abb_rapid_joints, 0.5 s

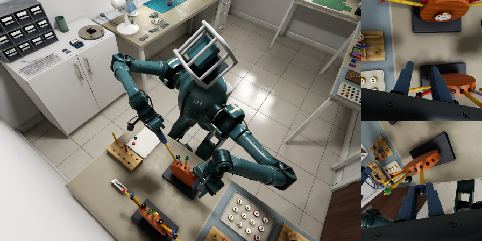R joints 115 16 -88 94 -49 65 -103, 362 113 275, -15 56 -81, -4 -83 -56, 17. L joints 135 84 -101 121 -81 100 -143, 373 369 242, 34 0 -94, -1 -100 0, 30. Torso joints 273. Base. Camera 610 473 1036, -40 -42 -81, -78 62 7
T_ROB_R: MoveAbsJ [115.2,15.5,-87.8,93.5,-49.2,65.1,-103.1], vmax, fine, tool0;
T_ROB_R: g_MoveTo 17.0;
T_ROB_L: MoveAbsJ [134.5,83.9,-101.3,121.3,-80.8,99.7,-142.6], vmax, fine, tool0;
T_ROB_L: g_MoveTo 29.9;
Set_torso [273.4];
Set_base [0.0,0.0,0.0];

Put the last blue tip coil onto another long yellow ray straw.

T_ROB_R: MoveAbsJ [115.1,13.3,-90.4,93.5,-49.5,61.6,-103.1], vmax, fine, tool0;
T_ROB_R: g_MoveTo 11.2;
T_ROB_L: MoveAbsJ [134.6,83.8,-101.2,121.1,-80.7,99.8,-142.6], vmax, fine, tool0;
Set_torso [272.2];
Set_base [0.1,0.0,0.0];
